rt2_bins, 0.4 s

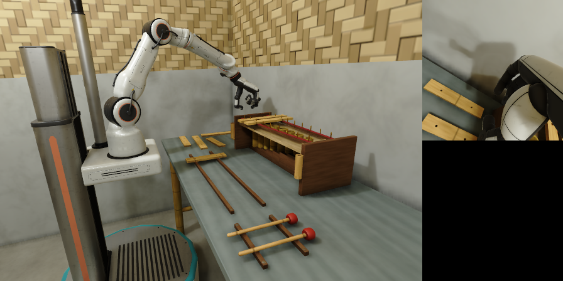R 732 235 193, -1 0 -100, 100 -3 -1, 29, tips 23 31 155, 23 102 157, 9 62 105, -14 57 94, -30 56 84. Base. Camera 111 -1031 434, 28 91 -29, 95 -31 -4

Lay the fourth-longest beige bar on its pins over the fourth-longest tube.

0 114 182 113 127 127 215 200 128 128 128 128 128 128 128 128 128 128 128 128 128 128 128 128 128 128
